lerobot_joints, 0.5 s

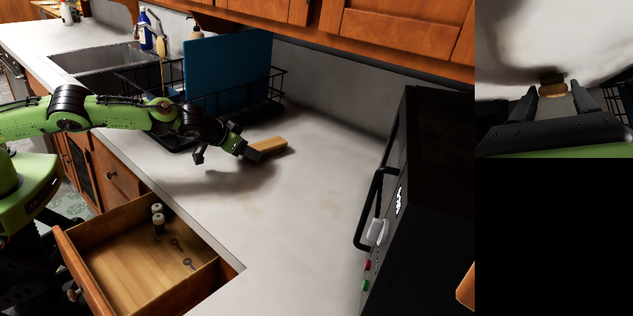R joints 9 66 33 47 -3 28 -40, 721 130 942, 64 47 -61, -59 81 0, 62. Torso joints 138. Camera 714 -672 1438, -3 84 -55, 100 6 3
{"j1.pos": 8.8, "j2.pos": 65.9, "j3.pos": 32.8, "j4.pos": 46.6, "j5.pos": -3.1, "j6.pos": 27.7, "j7.pos": -39.9, "grip.pos": 66, "t1.pos": 138.2}

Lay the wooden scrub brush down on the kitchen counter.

{"j1.pos": 9.5, "j2.pos": 64.2, "j3.pos": 33.0, "j4.pos": 48.3, "j5.pos": -3.1, "j6.pos": 27.7, "j7.pos": -39.5, "grip.pos": 85, "t1.pos": 138.2}
